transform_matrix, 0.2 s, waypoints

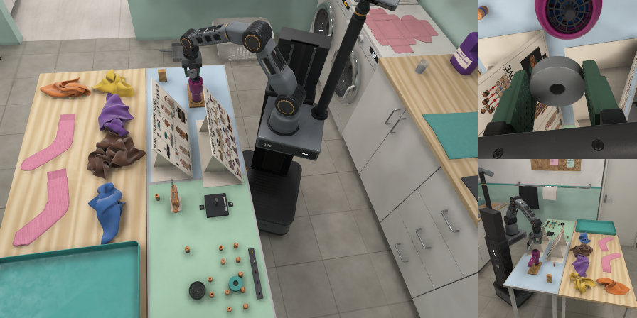R -49 -497 251, 0 -1 -100, -42 91 -1, 47. Base. Camera 1132 -49 1347, -56 -8 -83, -24 97 7
matrix: -0.910 -0.415 0.001 -0.049 -0.415 0.910 -0.005 -0.497 0.001 -0.006 -1.000 0.251; gripper: 0.047
base: 0.000 0.000 0.000

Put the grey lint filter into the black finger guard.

matrix: -0.910 -0.415 -0.001 -0.048 -0.415 0.910 -0.006 -0.497 0.003 -0.005 -1.000 0.251; gripper: 0.040
base: -0.028 0.000 -0.015
